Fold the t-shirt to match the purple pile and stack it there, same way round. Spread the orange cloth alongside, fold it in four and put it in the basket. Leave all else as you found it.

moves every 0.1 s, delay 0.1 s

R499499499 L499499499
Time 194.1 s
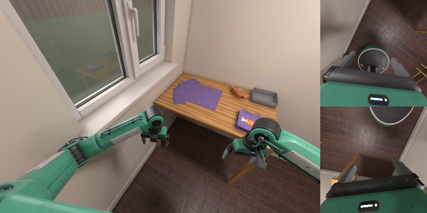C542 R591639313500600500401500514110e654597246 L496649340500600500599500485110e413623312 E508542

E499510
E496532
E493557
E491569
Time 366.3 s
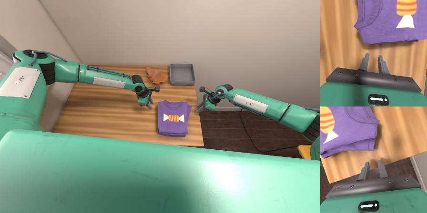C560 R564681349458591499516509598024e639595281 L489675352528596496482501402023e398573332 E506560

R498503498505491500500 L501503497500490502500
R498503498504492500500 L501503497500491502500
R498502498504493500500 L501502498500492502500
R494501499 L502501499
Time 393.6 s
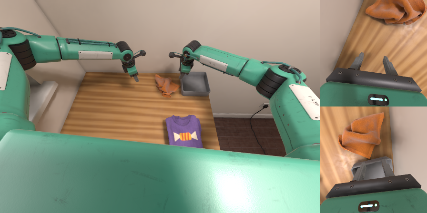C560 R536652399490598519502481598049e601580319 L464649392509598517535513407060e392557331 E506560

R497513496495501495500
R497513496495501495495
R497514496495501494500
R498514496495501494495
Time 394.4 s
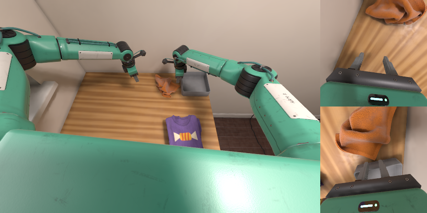C560 R533664397506600504503496600031e584583323 L464649392509598517535513407060e392556331 E506560

R499507497497500496500
R499505497498500497500
R500503498
hold
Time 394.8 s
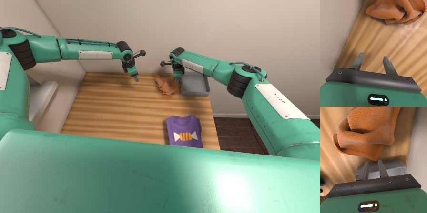C560 R532667397510599500504499600028e579584324 L464649392509598517535513407060e392556331 E506560

R502499499500500500500
hold
hold
hold
R500501498
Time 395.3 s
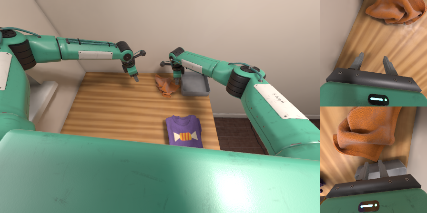C560 R532667397510599500504499600028e578584324 L464649392509598517535513407060e392556331 E506560

R500504499
R501505499
R501505499
R501505499
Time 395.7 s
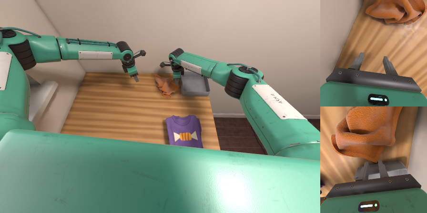C560 R532669397510599500504499600028e577585324 L464649392509598517535513407060e392557331 E506560

R501504499
R500504499
R500504498
R501505498
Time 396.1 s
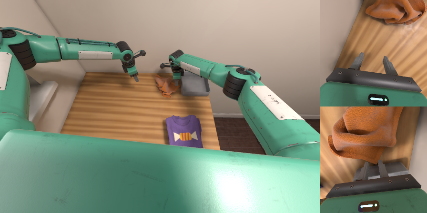C560 R532672397510599500504499600028e576587323 L464649392509598517535513407060e392557331 E506560

R501504499
R501504499
R501504499
R501505499
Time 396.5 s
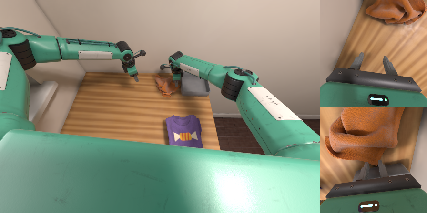C560 R532674397510599500504499600028e574588323 L464649392509598517535513407060e392557331 E506560

R500505499
R500505499
R501504499
R501504498
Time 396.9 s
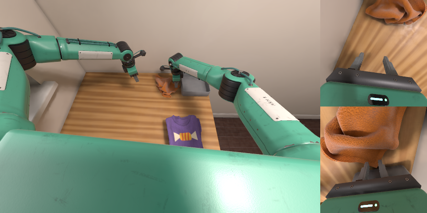C560 R532677398510599500504499600028e572589323 L464649392509598517535513407060e392557331 E506560

R501504498
R501503499
R501502499
R500502499500500500500
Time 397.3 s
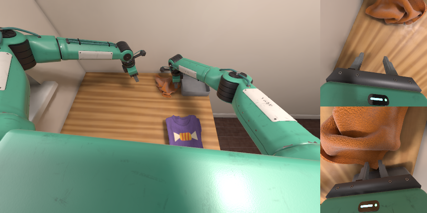C560 R532679398510599500504499600028e571590322 L464649392509598517535513407060e392556331 E506560

R501503498
R501503498
R501502498
R501499498
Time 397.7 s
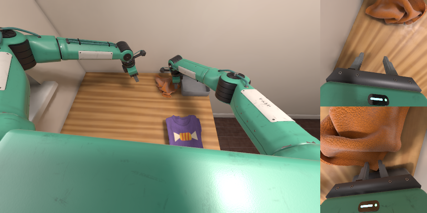C560 R532680398510599500504500600028e570591322 L464649392509598517535513407060e392557331 E506560

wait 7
R501501498
hold
R501501498
hold
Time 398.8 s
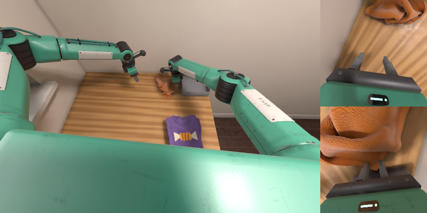C560 R532680398510599500504499600028e570591322 L464649392509598517535513407060e392557331 E506560

R501502498
hold
R501502498500500500496
hold
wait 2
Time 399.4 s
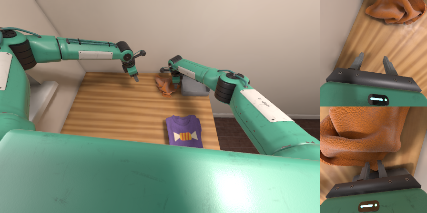C560 R532680398510599500504500600024e569591322 L464649392509598517535513407060e392557331 E506560

R501502498500500500496
hold
R501502498500500500496
hold
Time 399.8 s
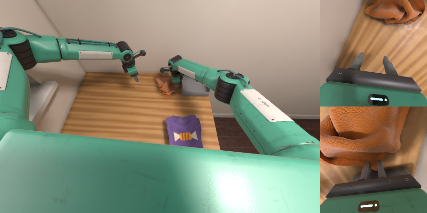C560 R532680398510599500504500600017e569591322 L464649392509598517535513407060e392557331 E506560

R501502498500500500497
hold
hold
R501502498500501500497
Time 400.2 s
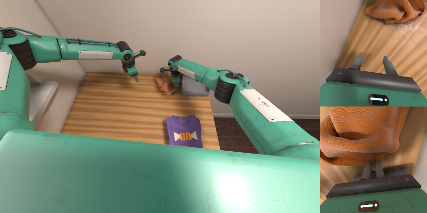C560 R532680398510599500503500600014e569591322 L464649392509598517535513407060e392557331 E506560

hold
R501502498500500500500
R501502498500500500489
hold
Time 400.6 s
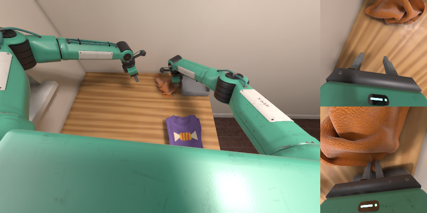C560 R532680398511599500504500600004e569591322 L464649392509598517535513407060e392557331 E506560

hold
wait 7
R500493498
R500487497
R500482498501499501500
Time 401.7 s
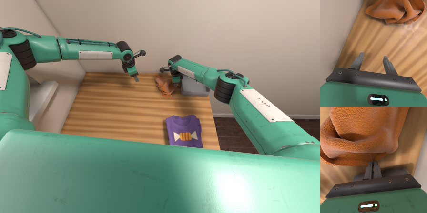C560 R532678398511599500504500600004e571590323 L464649392509598517535513407060e392557331 E506560

R499479497
R498476497501500501500
R497475496501500501500
R497473496501499501500
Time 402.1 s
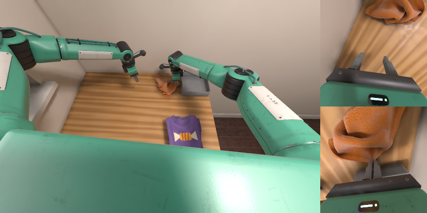C560 R531670397510600501504498600004e577585324 L464649392509598517535513407060e392556331 E506560

R497473494501499501500
R497471494501500501500
R496470493501500501500
R496469492501499501500
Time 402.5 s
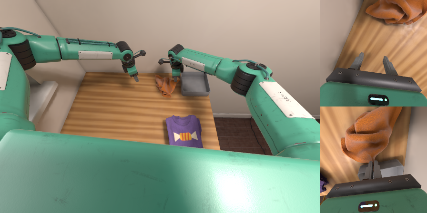C560 R529658395508600503503497600004e584579325 L464649392509598517535513407060e392556331 E506560

R496469490501499501500
R496468490502500501500
R495468489502500502500
R496468488
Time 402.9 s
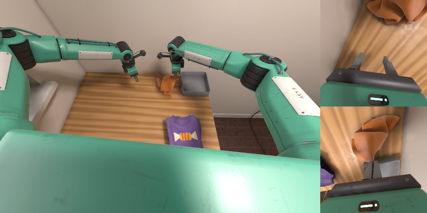C560 R527645391507600506503494600004e590573325 L464649392509598517535513407060e392557331 E506560

R495468487501499501500
R495468487501499501500
R495469486501499501500
R496470486501500501500
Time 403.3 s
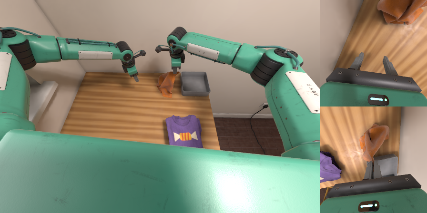C560 R524631386505600507502493600004e595566325 L464649392509598517535513407060e392557331 E506560

R495471486502500501500
R495472486502499501500
R495472486501499502500
R495474486
